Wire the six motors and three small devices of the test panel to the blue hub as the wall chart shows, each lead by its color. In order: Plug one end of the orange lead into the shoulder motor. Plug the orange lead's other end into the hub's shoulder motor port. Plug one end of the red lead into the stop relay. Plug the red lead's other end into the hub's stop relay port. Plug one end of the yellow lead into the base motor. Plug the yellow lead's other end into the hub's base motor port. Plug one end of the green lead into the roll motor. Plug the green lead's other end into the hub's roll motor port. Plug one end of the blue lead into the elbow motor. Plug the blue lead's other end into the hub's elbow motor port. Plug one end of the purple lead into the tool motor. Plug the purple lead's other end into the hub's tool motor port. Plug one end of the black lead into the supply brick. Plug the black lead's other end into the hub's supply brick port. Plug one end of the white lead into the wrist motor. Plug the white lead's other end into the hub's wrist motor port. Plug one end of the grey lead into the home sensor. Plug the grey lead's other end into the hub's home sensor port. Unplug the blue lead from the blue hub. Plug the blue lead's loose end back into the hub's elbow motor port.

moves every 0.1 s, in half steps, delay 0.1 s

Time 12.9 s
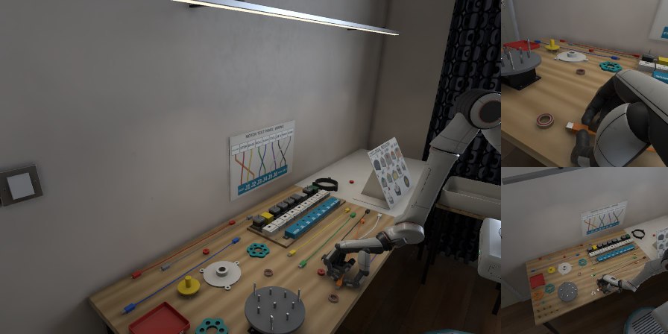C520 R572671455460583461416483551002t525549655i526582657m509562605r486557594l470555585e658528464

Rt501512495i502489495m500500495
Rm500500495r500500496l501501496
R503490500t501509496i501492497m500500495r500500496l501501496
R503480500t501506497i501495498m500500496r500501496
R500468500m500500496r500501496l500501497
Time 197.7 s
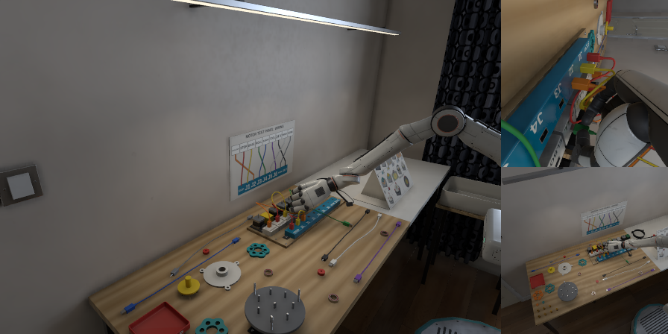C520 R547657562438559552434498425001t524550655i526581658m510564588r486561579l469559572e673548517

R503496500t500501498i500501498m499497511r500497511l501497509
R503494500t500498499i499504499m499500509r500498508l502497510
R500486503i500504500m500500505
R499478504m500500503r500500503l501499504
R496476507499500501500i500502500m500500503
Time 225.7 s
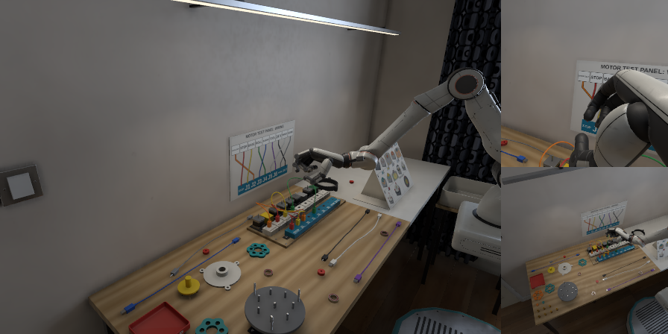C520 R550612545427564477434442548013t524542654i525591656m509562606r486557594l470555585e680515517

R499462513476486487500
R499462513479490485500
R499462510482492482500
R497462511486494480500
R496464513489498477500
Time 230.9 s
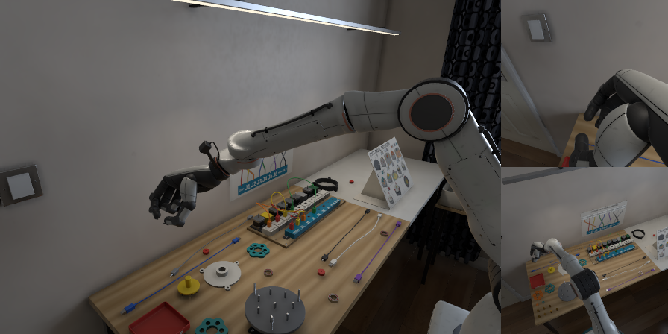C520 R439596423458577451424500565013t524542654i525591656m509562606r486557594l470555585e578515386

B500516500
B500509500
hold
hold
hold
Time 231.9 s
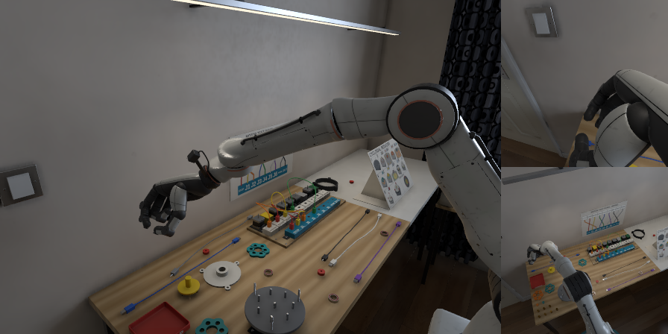C520 R434602420459577451424501565013t524542654i525591656m509562606r486557594l470555585e571517381

R476592530499502499500
R473598533499502499500
R472600534
R470598536
R470594536501504504500
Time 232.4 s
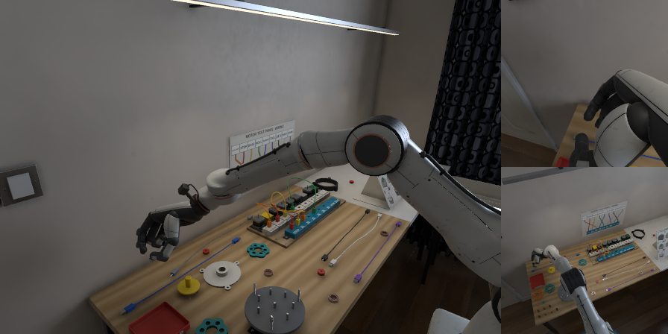C520 R426628428461577449424504565013t524542654i525591656m509562606r486557594l470555585e558533391

R469594537
R468594533503504506500
R466592526506504506500
R473580507
R480562492
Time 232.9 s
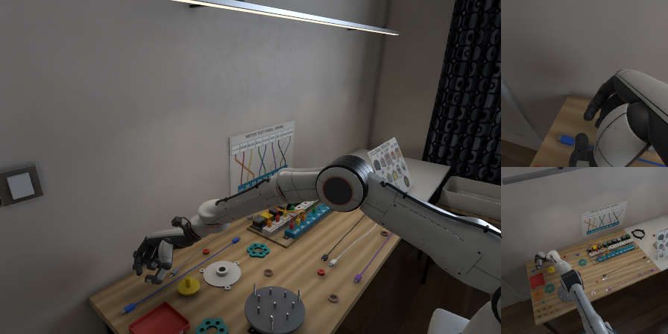C520 R417653436459577451424501565013t524542654i525591656m509562606r486557594l470555585e548556398

R487542487
R493528490
R497512497
hold
hold
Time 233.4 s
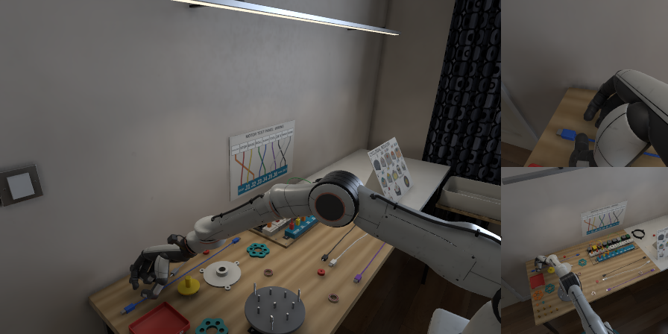C520 R414663434458577452425500566013t524542654i525591656m509562606r486557594l470555585e544565398

hold
R491500486
R483504475499498501500
R479514468
R483520475501498501500
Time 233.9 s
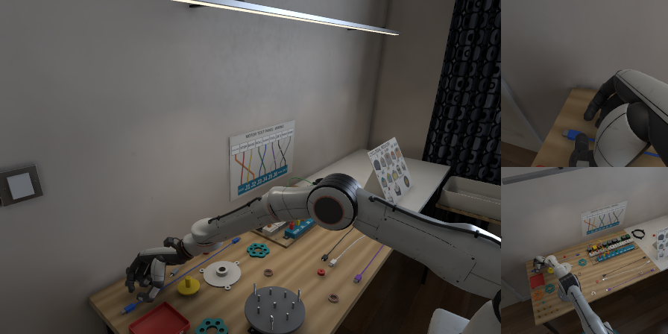C520 R411664431458577451424500566013t524542654i525591656m509562606r486557594l470555585e543566397

R487522485
R496524493
R500520497499500501500
R503514500
hold
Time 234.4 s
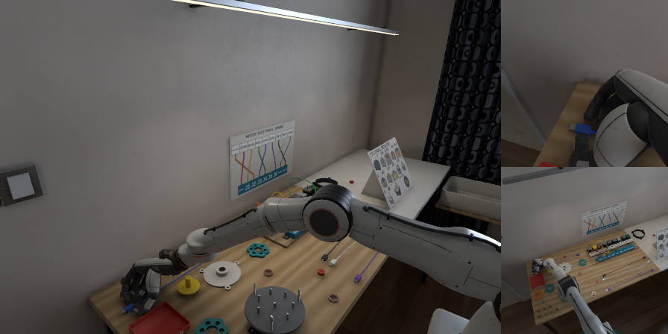C520 R408670427458577451424500565013t524542654i525591656m509562606r486557594l470555585e541572396

hold
hold
Rt500504500i500498500
Rt500506500i500495500
hold
Ri501495500
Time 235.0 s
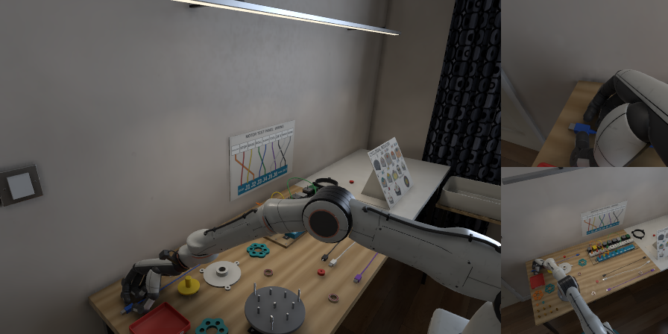C520 R408670428458576451424500565007t524547654i525588657m509561606r486557594l470555585e541573396

Rt500502500i501495500
Ri501495500
Rt500502500i500495500
Rt500503500i500495500
Rt500499500i500499500
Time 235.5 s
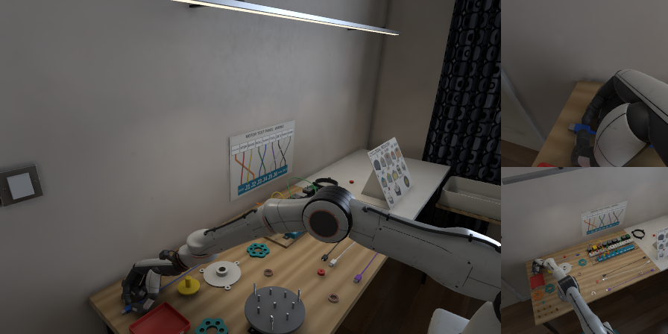C520 R408670428458577451424500565001t525549655i526582657m509561606r486557594l470555585e541573396

Rt501503498i501496497m500500498r500500498l500501498
Rt501508496i502491495m500499495r500500496l500500496
Rt501511495i502490494r500500496l501500496
Rt501509496i501492496m500500495r500500496l501501496
R503490500i501493497m500500495r500500496l501501496
R503478500t500507498i500494498r500500496
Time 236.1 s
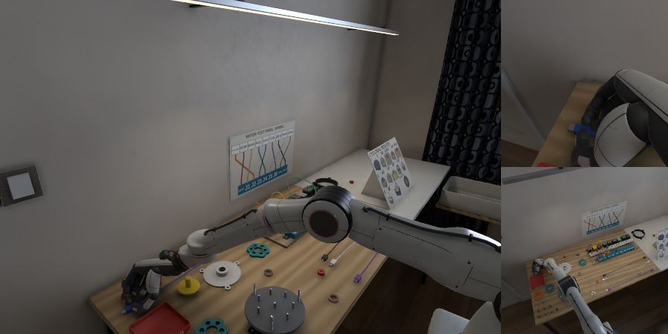C520 R408671428458576451424500565000t525549655i526581656m509561600r486557589l470556580e541573396

R501468499m500500496r500501496l500501497
R501464499i501494497m500500496r500501496l500501497
R503478500t501506497m500500496r499501496l500501497
R503490500t501507496i501493496m500501496r499501496l500501497
Rt501506497
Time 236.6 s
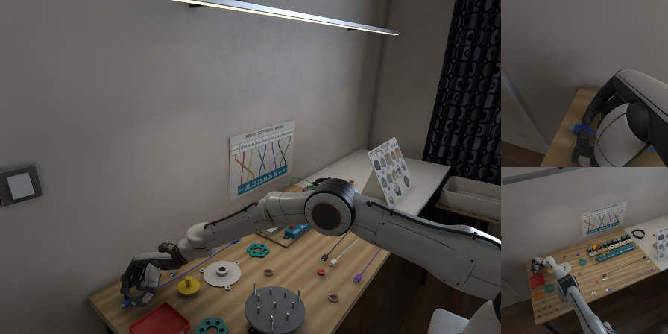C520 R408665428458576451424500565000t524550655i526581657m509561594r486558584l470558576e542569396

Ri501494497m500502498r500502498l500501498
Rm500502498l500501499
R503496500r500502499
R509482506
R514462514501502501500
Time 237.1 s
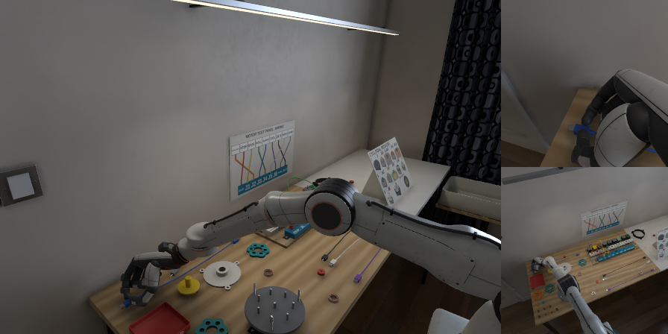C520 R409664428458576451424500565002t524550655i526581657m509564589r486560580l469559572e542569396

R524436527t501507496i501493496r499501499
R533416532503504503500t501507497
R540398542503504503500t501508496i502492496
R544396544503504503500t501510495i502491495
R551406556503506503500t501511495i502490495
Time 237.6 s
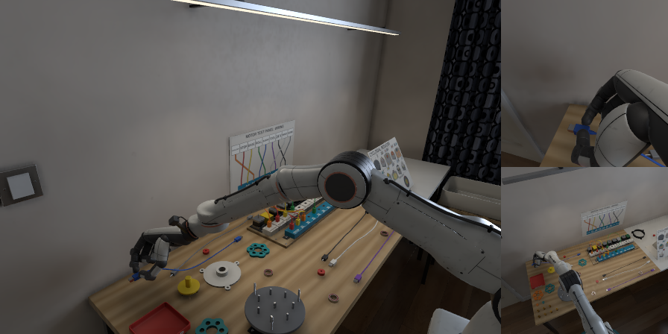C520 R415644436454576455427496568002t524550655i526581657m509564589r485561579l469559572e548553396

R561420566503508503500t502512494i502488493
R570430575503510503500t502514494i502487493
R573438577501510501500
R574442582503512500500
R575442583504512501500
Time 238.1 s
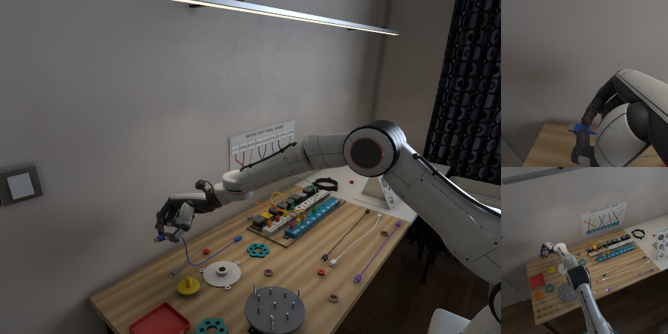C520 R430626453448576461433492574001t525550655i526581657m509564589r485561579l469559572e560537399

R575442580506512503500
R575442580506512503500
R573442580504512504500
R573442580506512503500
R573440577507512504500
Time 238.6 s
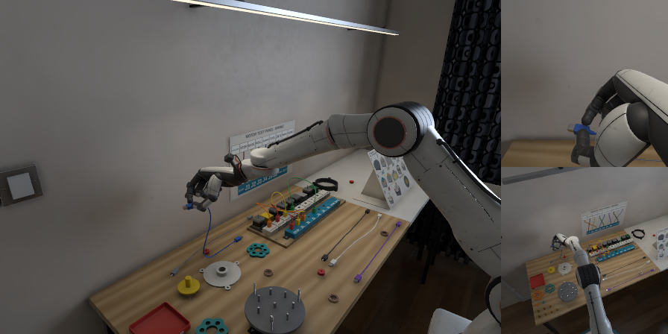C520 R451609478441575472444486581001t525550655i526581657m509564589r485561579l469559572e573528401

R570436575509510506500t501513493i502488493
R567428572510510504500t501511495i502490495
R561422566511510506500t501507496i502493496
R557414562513510507500t501509496i502492496
R554410556514508508500t501507496i501493496
